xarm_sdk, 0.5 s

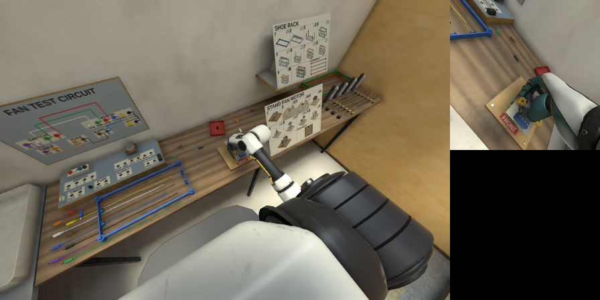R 421 -302 898, -1 -1 -100, 94 33 -2, 20, tips 12 31 124, 25 65 125, 6 66 125, -10 40 58, -22 42 53. Base. Head -29 55. Camera 53 -37 1553, 50 -28 -82, -49 -87 0
arm.set_servo_cartesian([421.2, -302.4, 897.7, -179.1, 0.5, 109.2])
arm.set_gripper_position(177)
arm.move_thumb(11.5, 30.5, 124.0)
arm.move_index(24.7, 64.7, 124.9)
arm.move_middle(6.0, 66.4, 125.4)
arm.move_ring(-9.8, 40.4, 57.7)
arm.move_little(-22.2, 41.5, 52.7)
base.move(0.0, 0.0, 0.0)
head.move(-29.1, 54.9)

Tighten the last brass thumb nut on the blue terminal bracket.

arm.set_servo_cartesian([422.6, -303.2, 894.7, -179.9, 0.1, 160.5])
arm.set_gripper_position(212)
arm.move_thumb(14.5, 27.0, 124.0)
arm.move_index(23.7, 66.0, 124.9)
arm.move_middle(5.9, 66.9, 125.4)
arm.move_ring(-9.8, 40.3, 62.1)
arm.move_little(-20.8, 39.6, 58.4)
base.move(0.0, 0.1, 0.0)
